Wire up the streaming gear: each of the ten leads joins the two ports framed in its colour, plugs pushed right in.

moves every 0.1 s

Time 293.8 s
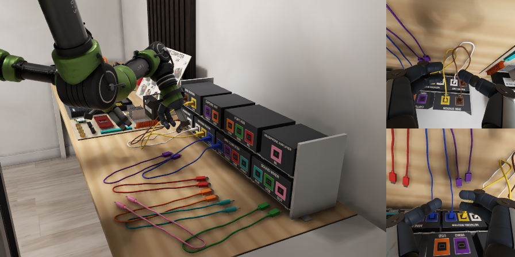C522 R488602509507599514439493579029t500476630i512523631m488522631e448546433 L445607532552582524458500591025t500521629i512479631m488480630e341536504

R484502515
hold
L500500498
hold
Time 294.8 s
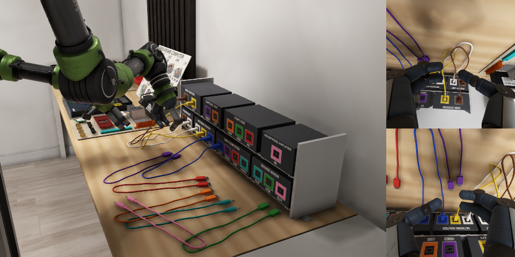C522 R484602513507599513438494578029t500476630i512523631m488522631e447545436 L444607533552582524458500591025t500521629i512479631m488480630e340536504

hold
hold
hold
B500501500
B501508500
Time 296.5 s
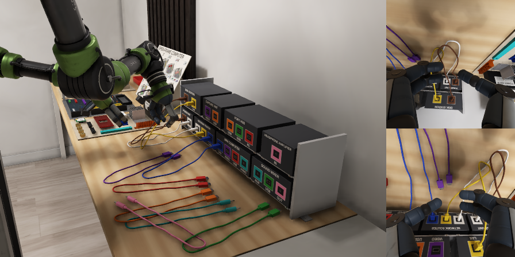C522 R481602522507599513438494578029t500476630i512523631m488522631e444545444 L441607542552582524458500591025t500521629i512479631m488480630e337536513

hold
hold
hold
hold
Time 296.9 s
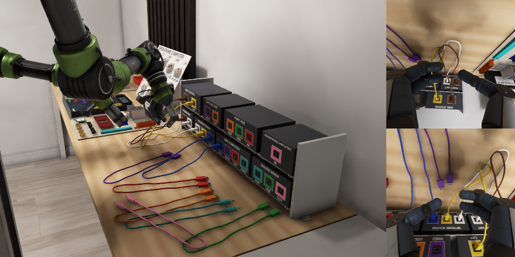C522 R481602521507599513438494578029t500476630i512523631m488522631e444545444 L441606541552582524458500591025t500521629i512479631m488480630e337536513

hold
hold
hold
hold
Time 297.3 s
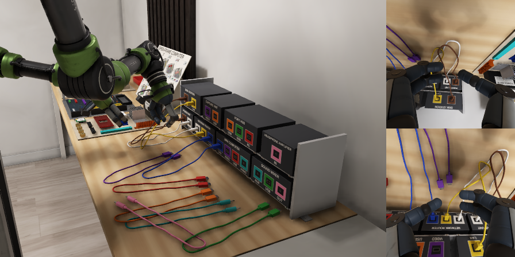C522 R481602522507599513438494578029t500476630i512523631m488522631e444545445 L441607541552582524458500591025t500521629i512479631m488480630e337536513

hold
R503501495
R505504491499501500500
R508511488497502501500
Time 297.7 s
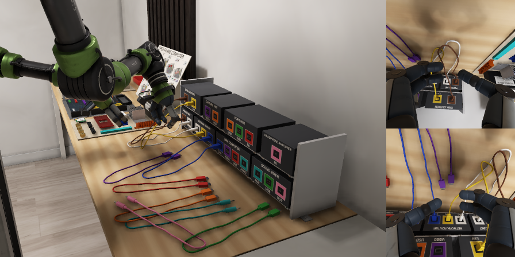C522 R482603520507599513439494579029t500476630i512523631m488522631e444545444 L441607541552582524458500591025t500521629i512479631m488480630e337536513

R508519488495503502500
R506526492494504502500
R503531496494504502500
R500533498495503501500
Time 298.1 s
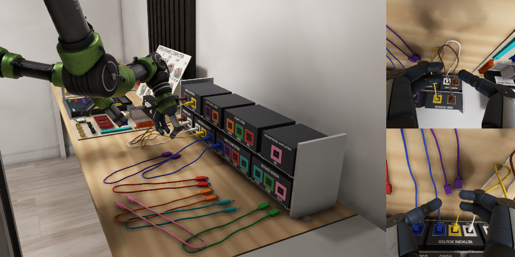C522 R484612518505600505442499582029t500476630i512523631m488522631e446544447 L441607541552582524458500591025t500521629i512479631m488480630e337536513

R500534499497503501500
R499534499
R499532500
R496526504500500500500
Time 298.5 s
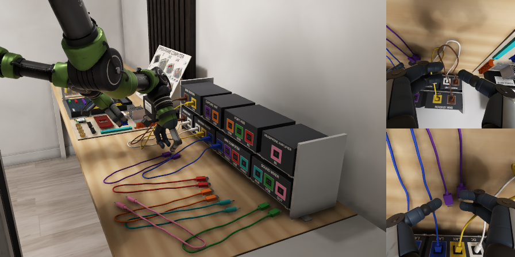C522 R484624518505600503444500583029t500476630i512523631m488522631e447541452 L441607541552582524458500591025t500521629i512479631m488480630e337536513

R492518510
R490509513
R491504512
R494504507
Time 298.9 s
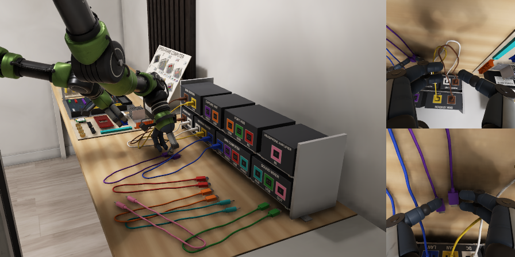C522 R481628522505600503444500583029t500476630i512523631m488522631e448538458 L441607541552582524458500591025t500521629i512479631m488480630e337536513

R497507503
R499510499
R500511499
R500509499
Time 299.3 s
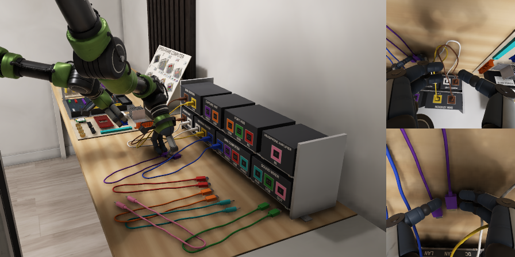C522 R481631523505600503444500583029t500477629i512523631m488522631e448536461 L441607541552582524458500591025t500521629i512479631m488480630e337536513

R499506499
R499504499
hold
hold
hold
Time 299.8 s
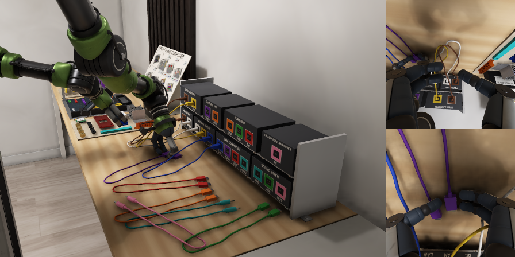C522 R481632523505600503444500583029t500476629i512522630m488522631e448535462 L441607541552582524458500591025t500521629i512479631m488480630e337536513

Rt500503501i500496500m500496500
R499502499t500504501i500495500m500495500
R499501499m500495500
R499501499t500504501i500495500m500495500
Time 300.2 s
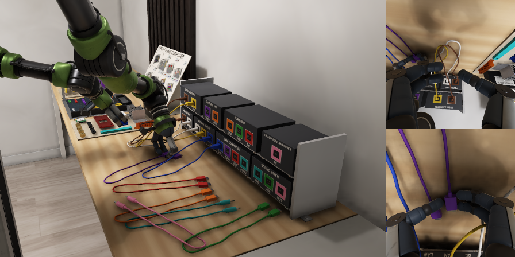C522 R481632523505600503444500583021t500480629i512518630m488518631e448535462 L441607541552582524458500591025t500521629i512479631m488480630e337536513

Rt500504501i500495500m500495500
Rt500504501i500495500m500495500
Rt500499501i500500501m500499500
R499501499t500505498i500496498m500496498
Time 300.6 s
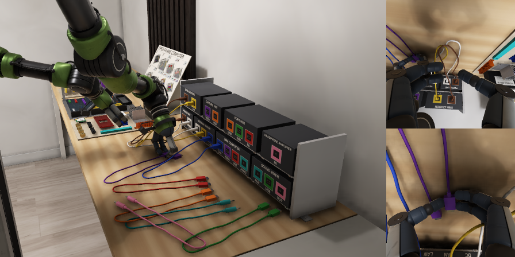C522 R481631523505600503444500583017t500481629i512515631m488515631e448536462 L441607541552582524458500591025t500521629i512479631m488480630e337536513

Rt500511494i500492495m500491495
Rt500515491i500488494m500488494
hold
Ri500489495
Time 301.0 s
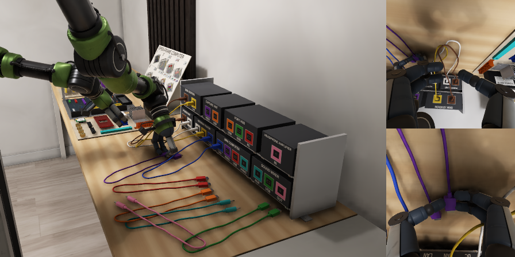C522 R480632523505600503444500583014t500484627i512515630m488514630e448536462 L441607541552582524458500591025t500521629i512479631m488480630e337536513

hold
hold
R500494498t500509496i500492496m500492496
R500487498t500508496
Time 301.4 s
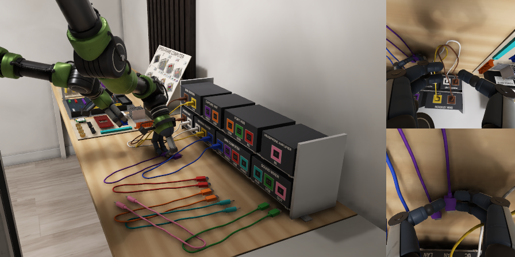C522 R480631523504600503444500583014t500483628i512515630m488514630e448536461 L441607541552582524458500591025t500521629i512479631m488480630e337536513

R499474496
R498462492501501500500
R499451486502502501500
R503446479503502501500t500510495
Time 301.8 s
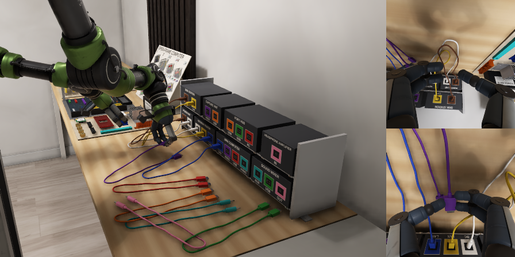C522 R480618520504600505445498583014t500483628i512515630m488514630e446541453 L441607541552582524458500591025t500521629i512479631m488480630e337536513

R514452469505502501500t500511494i500490495m500490495
R526463460506502500500t500513493m500489494
R537476455505504501500
R543486453503505501500
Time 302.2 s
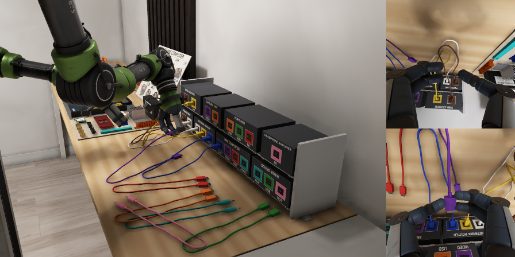C522 R489606507503599511448492585014t500484628i512515630m488514630e445547438 L441607541552582524458500591025t500521629i512479631m488480630e337536513

R547494454503505502500t500512493i500489494
R549499457503504501500
R551508469504504501500t500511494i500490495m500490495
R551518481504504500500t500509496i500492496m500492496
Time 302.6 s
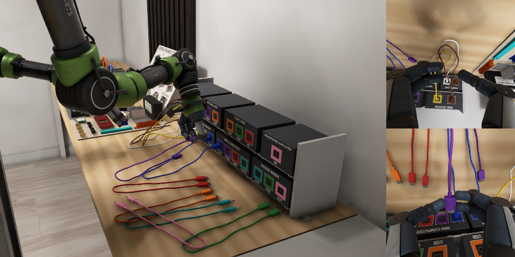C522 R506607495501599515452488587014t500484628i512515630m488514630e447548431 L441606541552582524458500591025t500521629i512479631m488480630e337536513

R543528494503503500500t500510495i500491496m500491496
R533534502502502500500t500512494i500490495m500490495
R525529507t500512493i500489494m500489494
R520521508501501499500
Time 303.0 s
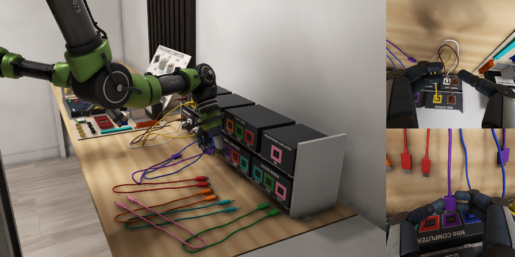C522 R518617495501599517454485588014t500484628i512515630m488514631e454546435 L441607541552582524458500591025t500521629i512479631m488480630e337536513

R513511505t500512493
hold
Rt500509496i500492496m500492496
Rt500508496
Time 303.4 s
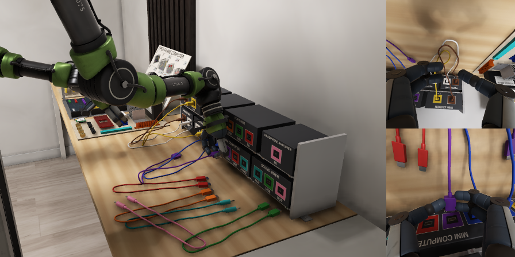C522 R521619497502598517455485588014t500484628i512515630m488514631e457545438 L441607541552582524458500591025t500521629i512479631m488480630e337536513

hold
hold
hold
R499499500
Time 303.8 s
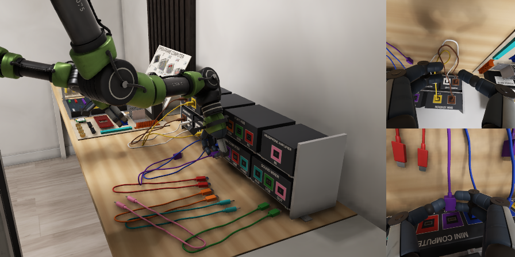C522 R521619497502598517455485588014t500483628i512515630m488514631e457545438 L441607541552582524458500591025t500521629i512479631m488480630e337536513

hold
R499499500
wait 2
R502498501500500501500
R505497502500499502500
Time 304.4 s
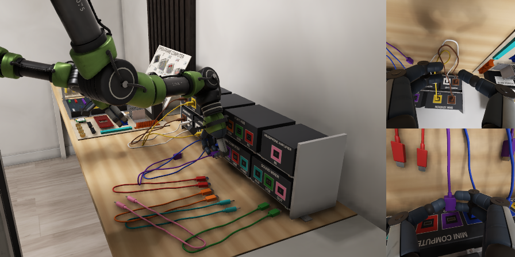C522 R521619497502598517455485588014t500483628i512515630m488514631e457545438 L441607541552582524458500591025t500521629i512479631m488480630e337536513

R507497503499499502500
R507498503499499502500
R507498503
R506498503
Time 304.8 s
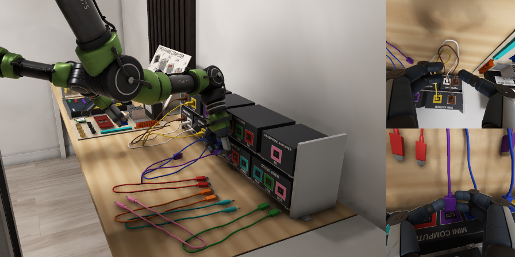C522 R523618498499599516454485588014t500483628i512515630m488514631e460543441 L441607541552582524458500591025t500521629i512479631m488480630e337536513

R506499502
R505499502
R505499502
R505499502
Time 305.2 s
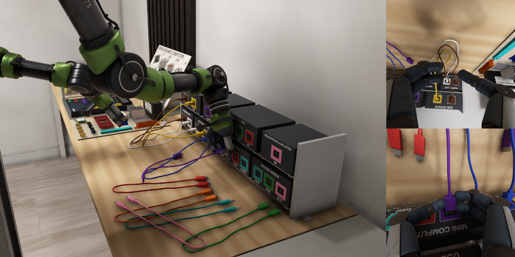C522 R525618499499599516454485588014t500483628i512515630m488514631e462542442 L441607541552582524458500591025t500521629i512479631m488480630e337536513

R506499502t500510495i500491496
R507499503t500512494i500490495m500490495
Rt500513492i500489494m500489494
hold
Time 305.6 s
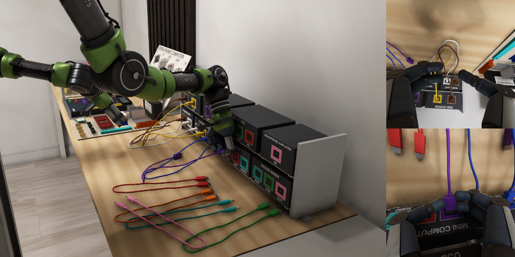C522 R526618499499599516454485588014t500483628i512515630m488514631e463541443 L441606541552582524458500591025t500521629i512479631m488480630e337536513

Rt500512493
hold
hold
R506498503
hold
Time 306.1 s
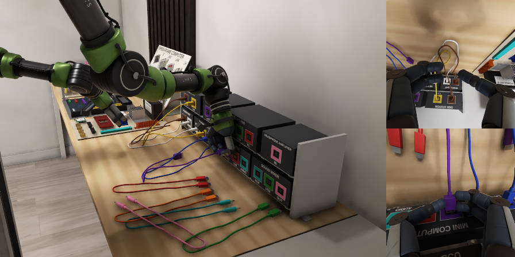C522 R526618499499599516454485588014t500484627i512515630m488514631e463541443 L441606541552582524458500591025t500521629i512479631m488480630e337536513

R507498504
R508498504
R509498505
R509498505
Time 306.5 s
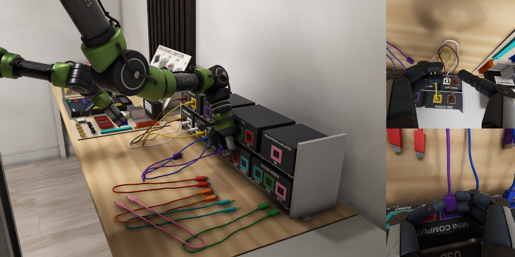C522 R526618499499599516454485588014t500484627i512515630m488514631e463541443 L441606541552582524458500591025t500521629i512479631m488480630e337536513

hold
hold
hold
R510498505t500518488i500484491m500484491
R511497506t500521484i500481488m500481488
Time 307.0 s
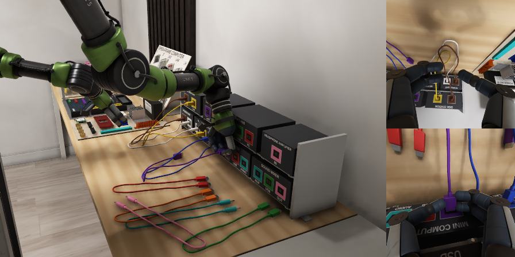C522 R527618500499599516454486588013t500484627i512515630m488514631e464541444 L441606541552582524458500591025t500521629i512479631m488480630e337536513

R513497507t500521484i500480488
R514496507t500521485
R515496508
R517495509
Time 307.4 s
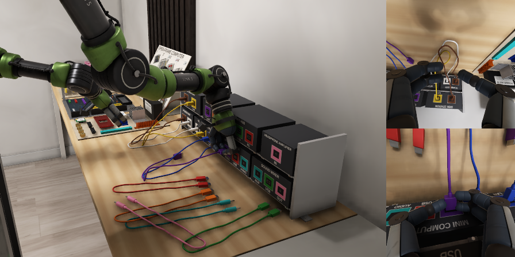C522 R528618500501599516454486588013t500485626i512515630m488514631e464541444 L440606541553582524458500591025t500521629i512479631m488480630e337536513

R517495509
hold
hold
R507498504 L504501501
R499500500t500516490i500484492m500485491 L505500501t500502500i500498500m500497500
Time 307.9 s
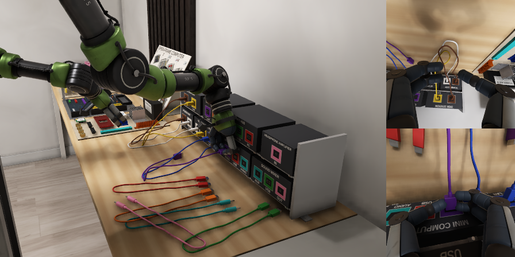C522 R528618500501599517454486587013t500485626i512515630m488514631e464541444 L440606541553582524458500591025t500521629i512479631m488480630e337536513

R497500500t500506497i500494498m500494498 L509494499499501502500
R498499499t500499500i500501500m500501500 L515487495498501504500
R497491497t500498500i500502500m500502500 L529485487497502507500
R495482491500500501500t500497500i500503500m500503500 L543488480496504510500
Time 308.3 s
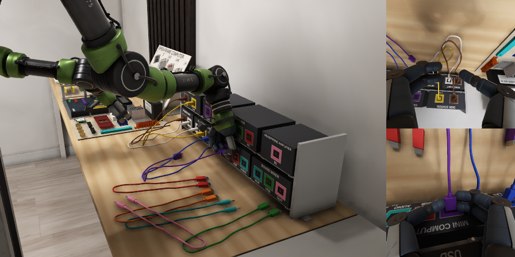C522 R527619500500599517454485588016t500483627i512516631m488516631e463542443 L444604540550583523459500591029t500523629i512478631m488478630e341538513

R494472479502500500500t500497499i500503499m500503499 L554493474495505514500
R494467465504501499500t500497501i500504500m500506500 L560496471494506516500
R495465453506501498500t500498502i500504500 L563497470493506518500
R496465447508502497500t500498503m500503500 L564498470493507519500
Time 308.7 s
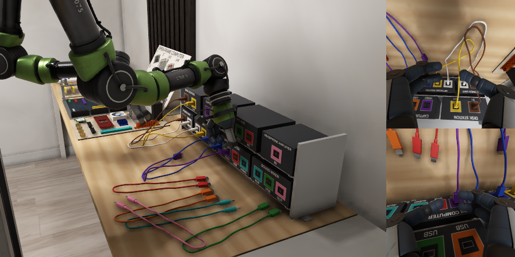C522 R526608490501598521454482587024t500479627i512521631m488521631e456547433 L465602531535593513465500594029t500523629i512477631m488477630e365548514

R496468448508502496500t500498502 L564500471493507520500
R497472453507502496500 L561505472494507519500
R497478462505501497500 L551515476495505516500
R497483472 L539525482496504513500
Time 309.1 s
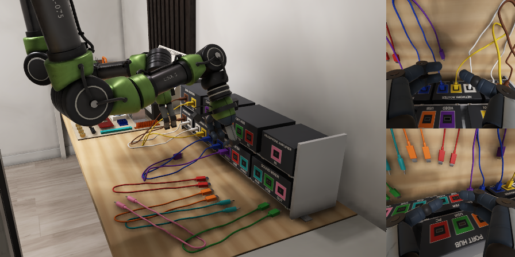C522 R525598474506595529455476586027t500478629i512522631m488522631e446550420 L485604521514599505473499596029t500523629i512477631m488477630e397551511

R498489483 L523530489497503509500
L510528495498502506500
L502519499
L499509500499501501500
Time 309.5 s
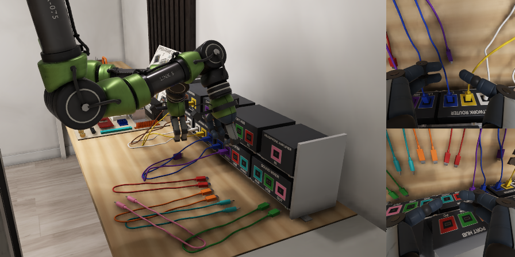C522 R525595470506595530455476586027t500478629i512522631m488522631e444551418 L491613518505600502475499597029t500523629i512477631m488477630e408549510

hold
hold
hold
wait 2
L499499501
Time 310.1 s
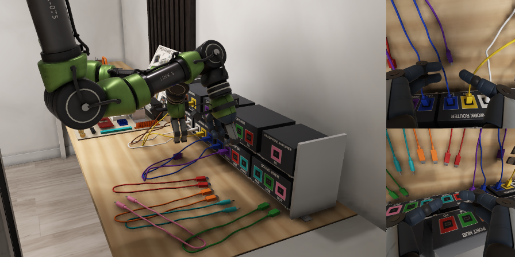C522 R525595470506595530455476586027t500478629i512522631m488522631e444551418 L491615518504600501476500597029t500523629i512477631m488477630e408549510

hold
hold
hold
L498504501496496499500t500496500i500504500m500504500
L496509501491492498500i500505500m500505500
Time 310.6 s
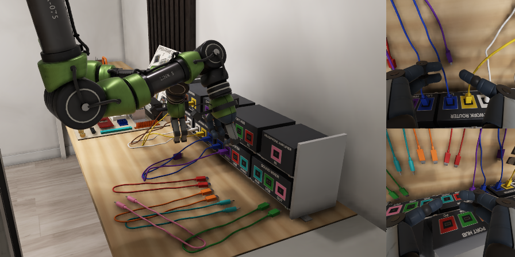C522 R525595470506595530455476586027t500478629i512522631m488522631e444551418 L491615519505600500475501597028t500523629i512478631m488478630e408549510

L494515502484485495500t500498499i500502499m500502500
L493518502478480493500t500489494i500508496m500508497
L493520503475477490500t500496498i500503499m500503499
L495521503476478489500t500490495i500508497m500508497
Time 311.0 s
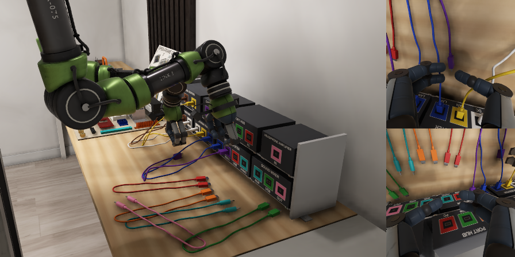C522 R525595470506595530455476586027t500478629i512522631m488522631e444551418 L490621519514597480457525587013t500514626i512485628m488484629e404550512

L496521502483484491500t500505504i500498503m500498502
L498519500490490495500i500497502
L498515499
R499500499501500500500 L499510500
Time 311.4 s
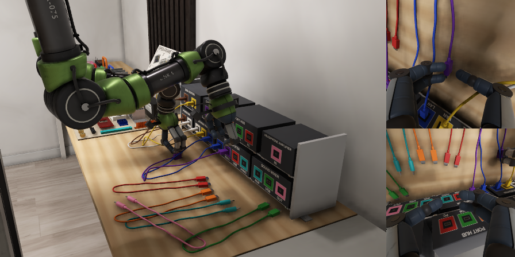C522 R525595470506595530455476586027t500478629i512522631m488522631e444551418 L489627519525591468447541575017t500518629i512484630m488484630e401550513

hold
hold
R499499500
hold
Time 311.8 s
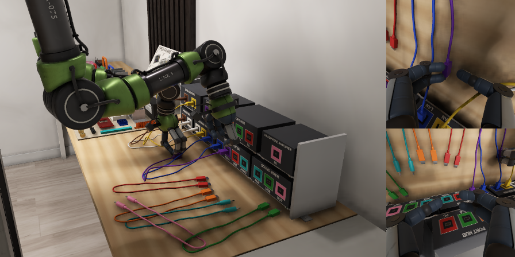C522 R525595470506595531455475586027t500478629i512522631m488522631e444551418 L489628519526591467447541574020t500519630i512482630m488482630e401550513

Li500500501
L499501499
hold
hold
hold
Lm500499501
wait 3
Li500499502
hold
hold
L500501498499501498500
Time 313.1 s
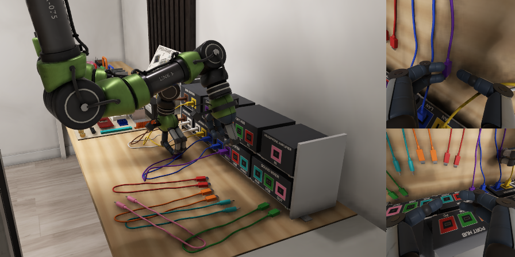C522 R525595470506595531455475586027t500478629i512522631m488522631e444551418 L489628519526591467447541574020t500519630i512482630m488482631e401550513

L501501497497501497500
L501501496496501496500
L501502496496501497500
L502502495497500498500
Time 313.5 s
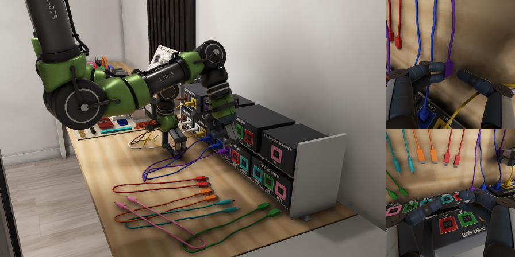C522 R525595470506595531455475586027t500478629i512522631m488522631e444551418 L490628518528589464449546573021t500519630i512481631m488482631e400551513

L502502495i500501501
L502502495503500502500i500502500
L502502495509500506500m500501499
L502502496514500510500i500502499
